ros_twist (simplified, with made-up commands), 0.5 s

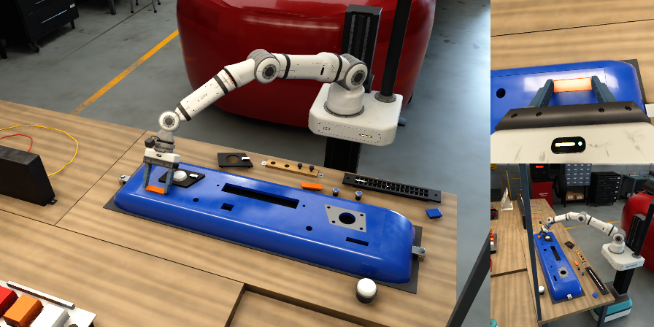R 746 -489 91, 62 0 -79, 0 -100 0, 71. Base. Camera 1667 212 1060, -73 -30 -62, -36 93 -2

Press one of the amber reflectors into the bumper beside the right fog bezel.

twist: {linear: {x: 0.002, y: -0.001, z: 0.046}, angular: {x: 0.00, y: 0.00, z: 0.00}}
gripper: {position: 0.058}
cmd_vel: {linear: {x: 0.000, y: 0.000}, angular: {z: 0.000}}
